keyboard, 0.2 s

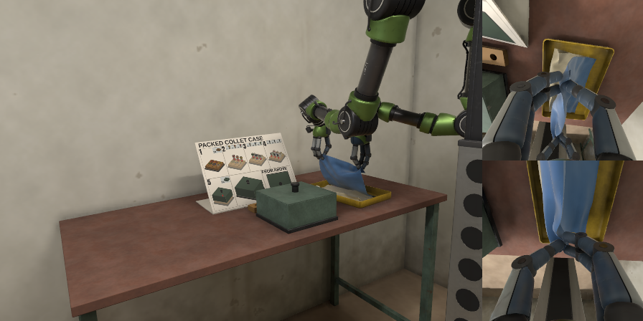R 461 324 1382, 0 100 0, 79 0 61, 0, tips 0 -6 144, 12 8 146, -12 8 145. L 344 309 1534, 0 100 0, 82 0 58, 0, tips 0 8 143, 12 -9 146, -12 -8 145. Base. Camera 474, -1 20 98, 100 4 0

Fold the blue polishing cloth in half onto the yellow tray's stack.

R> a4 f4 s2 L> a3 f4 s2
